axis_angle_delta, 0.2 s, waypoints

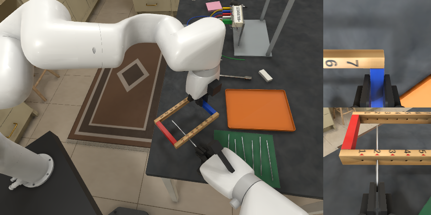R 528 -67 868, 5 89 -44, 100 -6 0, 2. L 660 64 889, 0 0 -100, 100 -7 0, 13. Camera 357 -184 1442, 27 48 -84, 76 -64 -12

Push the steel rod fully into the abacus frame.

right position: 0.1 1.5 0.0; rotation: -0.08 -0.07 -0.99 0.3; gripper: 0.0
left position: 0.0 0.0 0.0; rotation: -0.11 0.99 0.11 0.2; gripper: 0.0
